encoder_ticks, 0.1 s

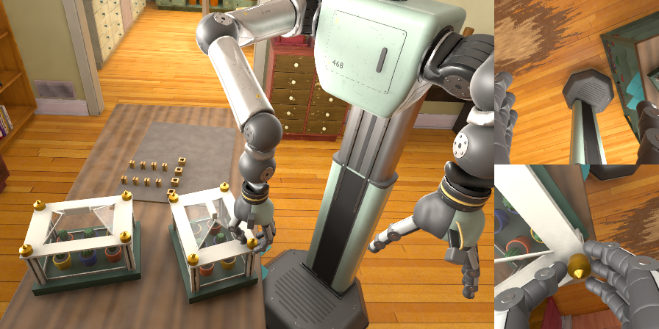R joints 92 0 -112 80 -67 6 41, 510 51 168, -1 2 -100, -64 77 2, 24, tips 0 -19 145, 23 16 147, 0 23 147, -23 16 147. L joints 145 60 -140 116 -80 22 -110, 448 384 376, -1 0 -100, 40 -91 0, 126, tips 0 76 145, 23 -74 147, 0 -74 147, -23 -74 147. Torso joints 924. Base. Camera 931 440 847, -56 -56 -61, -74 67 6
3096,2048,772,2960,1281,2121,2517,24,0,-19,145,23,16,147,0,23,147,-23,16,147,3696,2733,452,3368,1141,2295,798,126,0,76,145,23,-74,147,0,-74,147,-23,-74,147,924,0,0,2048

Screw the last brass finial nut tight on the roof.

3094,2046,772,2956,1280,2121,2521,7,0,-9,141,23,12,145,0,12,145,-23,12,145,3696,2733,452,3368,1141,2295,797,126,0,76,145,23,-74,147,0,-74,147,-23,-74,147,924,0,0,2048
